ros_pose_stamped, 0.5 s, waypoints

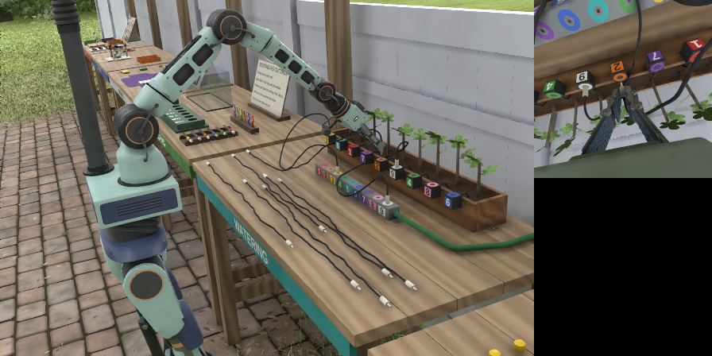R 777 1 1012, 67 0 -74, 0 100 0, 10. Base. Camera -160 -1485 1595, 32 87 -36, 92 -38 -9
pose: {position: {x: 0.7770, y: 0.0009, z: 1.0123}, orientation: {x: 0.002, y: 0.934, z: 0.001, w: 0.358}}
gripper: {position: 0.0104}
base: {forward: 0.0000, left: 0.0000, turn_left: 0.000}

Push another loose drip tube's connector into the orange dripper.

pose: {position: {x: 0.7769, y: 0.0009, z: 1.0125}, orientation: {x: 0.002, y: 0.934, z: 0.001, w: 0.358}}
gripper: {position: 0.0000}
